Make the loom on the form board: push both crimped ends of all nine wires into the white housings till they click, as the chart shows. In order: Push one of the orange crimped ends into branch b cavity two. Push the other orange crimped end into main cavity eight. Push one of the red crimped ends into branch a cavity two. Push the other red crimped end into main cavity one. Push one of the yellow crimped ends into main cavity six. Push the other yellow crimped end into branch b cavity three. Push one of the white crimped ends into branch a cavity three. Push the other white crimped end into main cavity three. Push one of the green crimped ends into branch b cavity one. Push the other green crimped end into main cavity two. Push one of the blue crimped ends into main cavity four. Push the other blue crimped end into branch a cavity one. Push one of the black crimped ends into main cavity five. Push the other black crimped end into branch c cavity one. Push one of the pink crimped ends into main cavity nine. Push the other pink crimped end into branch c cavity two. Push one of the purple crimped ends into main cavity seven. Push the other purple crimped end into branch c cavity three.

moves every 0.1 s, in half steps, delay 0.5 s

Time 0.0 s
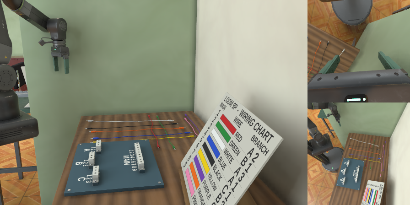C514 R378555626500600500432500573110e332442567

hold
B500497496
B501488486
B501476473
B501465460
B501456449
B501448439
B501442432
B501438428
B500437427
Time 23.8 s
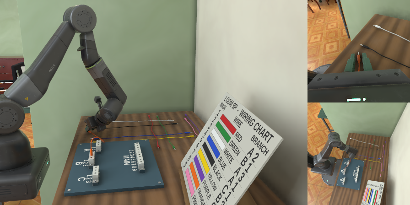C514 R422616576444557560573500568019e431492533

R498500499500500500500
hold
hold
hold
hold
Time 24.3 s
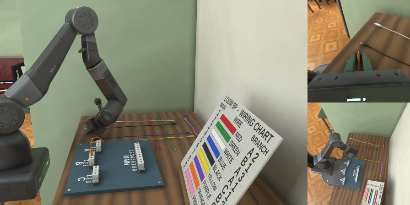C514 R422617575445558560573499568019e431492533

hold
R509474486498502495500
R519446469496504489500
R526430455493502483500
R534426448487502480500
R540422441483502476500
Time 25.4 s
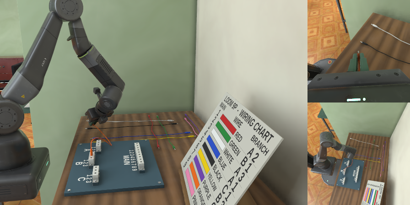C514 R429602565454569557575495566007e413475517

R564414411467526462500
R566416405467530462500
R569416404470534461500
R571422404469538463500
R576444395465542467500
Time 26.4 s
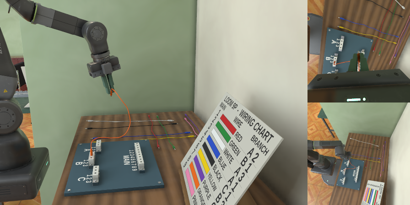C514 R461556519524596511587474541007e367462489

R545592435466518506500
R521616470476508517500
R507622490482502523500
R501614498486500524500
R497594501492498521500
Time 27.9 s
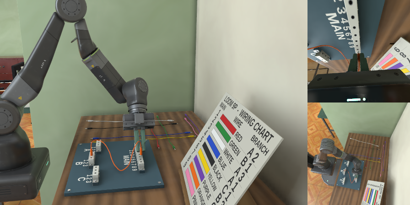C514 R488603483509582443599500515007e428482510

R497502501
R496508498
R496512498
hold
hold
hold
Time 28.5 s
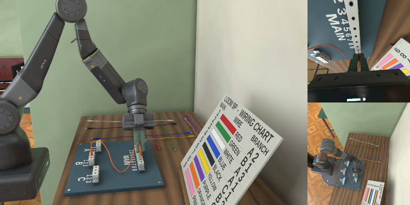C514 R487604483509582443599500515007e429482511

R500508500
R500514500
R500518500
R500520500
hold
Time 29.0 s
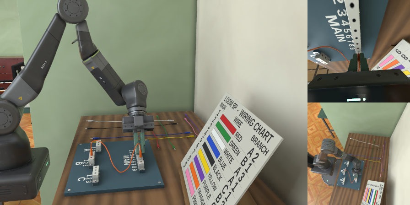C514 R487605483509581443599500515007e430483511

R500514500504500502511
R500508500
R500504500
R499498497503500499500
hold
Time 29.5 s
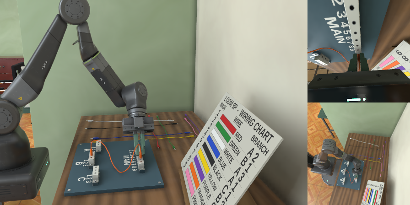C514 R487607483509581442599500515008e432484512

hold
hold
hold
hold
hold
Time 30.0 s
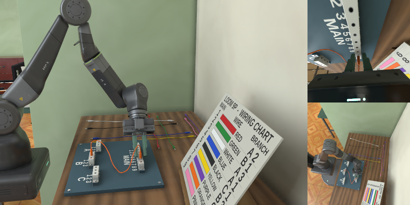C514 R487607483509582443599500515019e431484511

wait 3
R498492499
R498486499
R498488499
hold
hold
R498500499500500500481
hold
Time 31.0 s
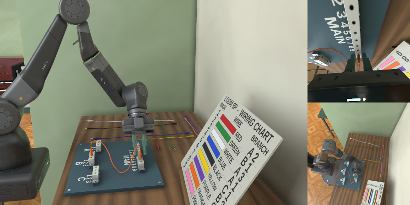C514 R487606483509582443599500515019e430483511

hold
hold
hold
R498498499
hold
hold
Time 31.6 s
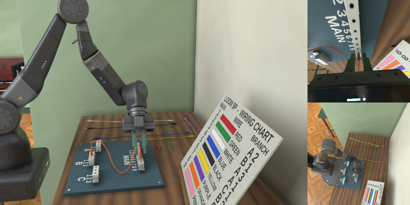C514 R487606483509582443599500515008e430483511

R498506499
R498512499
R498520499
R498526499
hold
R498514499504500500511
R498506499
R498500499
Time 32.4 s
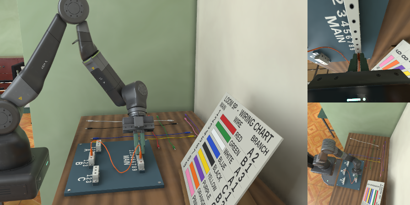C514 R487607483509581442599500515007e431484511

R498498499502500501500
hold
hold
hold
hold
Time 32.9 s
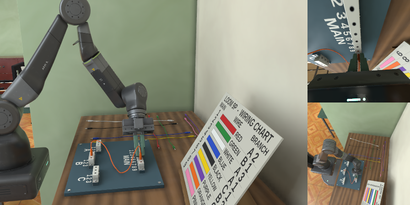C514 R487608483509582443599500515019e431484511

R498476519506498496500
R495454542512496493500
R493442564519498489500
R497444583527498491500
R501448603535498492500
R502456619540498495500
R502474632544498501500
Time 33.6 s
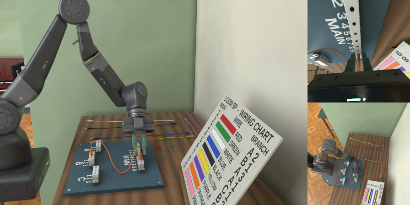C514 R487604486511583446599498516019e426480511

R504492642547498505500
R505502645546496507500
R505504645545496508500
R504504647547496509500
R506504648548496510500
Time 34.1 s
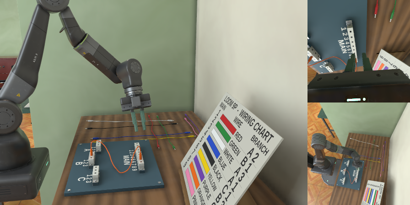C514 R487591513518595473598486515019e411473513

R505506645548496512500
R506506643546496511500
R505504645547496509500
R505504645547498509500
R507504641545498508500
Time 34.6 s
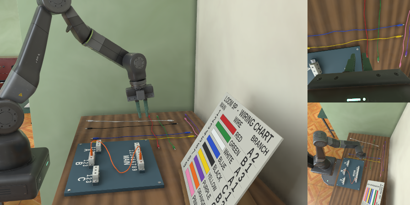C514 R488591553511598515598487512019e414476520

R505508640545498508500
R505518636542498509500
R506534625537500511500
R504554606528500511500
R501566589522498509500
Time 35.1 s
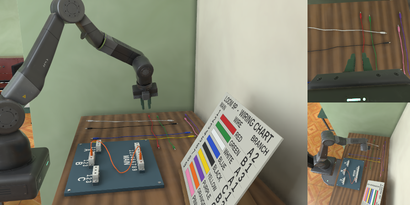C514 R490592593501584554599492511019e424486531

R502562568517498506500
R500550549511500505500
R499528524
hold
R499500497
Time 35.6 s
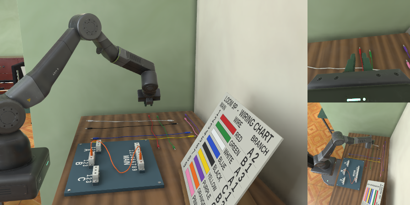C514 R491602627494563577599498510019e436504545

R499500497502500501500
hold
hold
hold
hold
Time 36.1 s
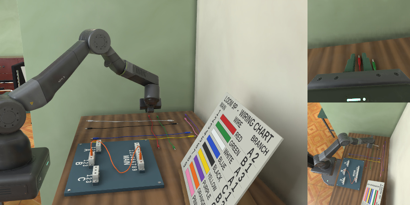C514 R492610636492558581599500510019e439512549

R499496497
hold
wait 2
R499510497
R499522497
R501526498
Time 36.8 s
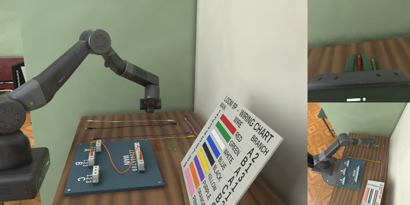C514 R492611636491557582599500510019e439512549

R499522497
R498516499
R498508499
hold
R499500497
R499498497500500500481
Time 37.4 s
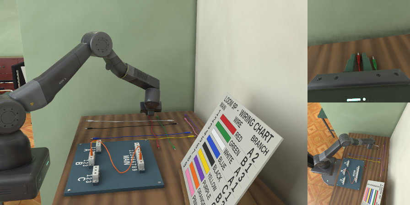C514 R492616636491557582599500510019e441516550

hold
hold
hold
hold
hold
R493474483496500498500
